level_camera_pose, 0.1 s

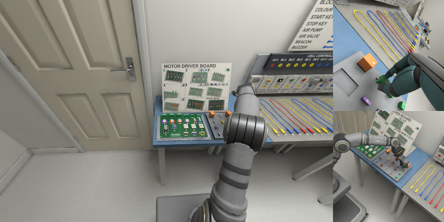R 458 491 497, 0 100 0, 99 0 12, 3, tips 13 28 105, 13 51 105, 6 37 53. Base. Camera 550, 0 67 74, 100 0 0
R615623374500600500599500512003t500500500i500500500m500500500 B500500500

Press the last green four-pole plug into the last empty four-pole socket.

R604619376500600500595500531000t501511497i502489496
